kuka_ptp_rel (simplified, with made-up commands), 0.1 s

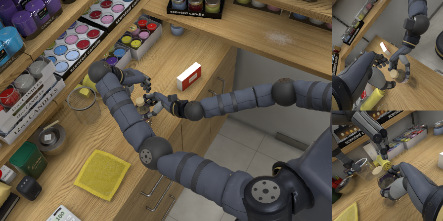R joints 58 -9 -82 53 -8 -37 147, 669 230 90, 35 81 -47, 92 -39 0, 47, tips 15 17 124, 21 78 125, 4 80 125, -13 78 121, -27 86 109. L joints 73 22 -35 40 78 -97 -74, 670 230 186, 0 0 -100, -10 100 0, 59, tips 15 -10 125, 21 -84 126, 4 -84 125, -12 -85 122, -27 -84 111. Torso joints 639. Camera -73 533 1211, 50 -27 -82, -57 -82 -7

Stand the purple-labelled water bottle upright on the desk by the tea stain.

R: GRIP(32.5)
L: PTP_REL {A1 -0.83, A2 -0.02, A3 0.06, A4 -0.07, A5 -0.16, A6 0.64, A7 -0.57}
L: GRIP(51.1)
L: SET_little({little_x 0.0, little_y 5.0, little_z 0.0})
